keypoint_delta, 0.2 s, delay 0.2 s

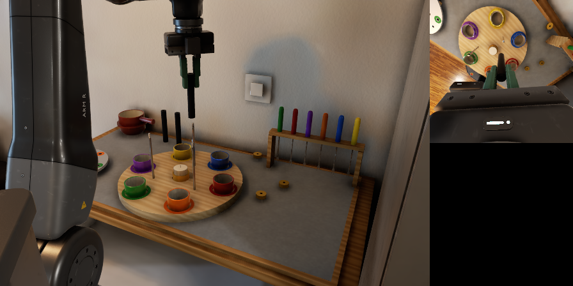R -62 221 833, 0 100 0, 95 0 31, 17. Base. Camera 511, 0 42 91, 100 1 0

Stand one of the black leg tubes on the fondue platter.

R506499420507501501492501496 B500500500
